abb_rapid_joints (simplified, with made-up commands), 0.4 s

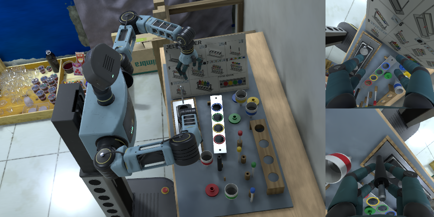R joints 103 3 -122 103 -82 55 134, 348 39 91, -2 3 -100, -77 64 3, 13, tips 18 -14 131, 19 15 131, -19 5 128, -19 -6 128. L joints 99 90 -93 126 -87 95 76, 362 356 239, 0 0 -100, 78 63 1, 67, tips 18 42 131, 19 -42 131, -19 -41 131, -19 42 131. Torso joints 742. Base. Camera 432 -915 1601, -12 61 -79, 99 1 -14
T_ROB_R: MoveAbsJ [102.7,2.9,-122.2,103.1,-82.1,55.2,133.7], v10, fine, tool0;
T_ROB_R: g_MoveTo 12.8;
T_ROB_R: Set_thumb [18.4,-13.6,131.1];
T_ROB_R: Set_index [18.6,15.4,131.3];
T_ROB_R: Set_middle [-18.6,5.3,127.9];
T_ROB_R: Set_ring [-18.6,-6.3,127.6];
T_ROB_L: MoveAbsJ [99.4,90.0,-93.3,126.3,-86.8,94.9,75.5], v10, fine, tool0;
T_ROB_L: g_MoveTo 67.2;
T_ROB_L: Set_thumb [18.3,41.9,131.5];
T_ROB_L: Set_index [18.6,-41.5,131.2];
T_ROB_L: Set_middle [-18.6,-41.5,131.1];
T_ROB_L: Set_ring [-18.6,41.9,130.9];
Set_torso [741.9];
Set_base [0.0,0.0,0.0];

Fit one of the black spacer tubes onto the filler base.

T_ROB_R: MoveAbsJ [102.7,3.0,-122.1,103.1,-82.0,55.2,133.6], v10, fine, tool0;
T_ROB_R: g_MoveTo 24.0;
T_ROB_R: Set_thumb [18.3,-20.7,131.1];
T_ROB_R: Set_index [18.6,22.7,131.2];
T_ROB_R: Set_middle [-18.6,13.5,128.8];
T_ROB_R: Set_ring [-18.6,-14.1,128.5];
T_ROB_L: g_MoveTo 66.9;
T_ROB_L: Set_index [18.6,-41.4,131.2];
T_ROB_L: Set_middle [-18.6,-41.3,131.1];
T_ROB_L: Set_ring [-18.6,42.2,130.9];
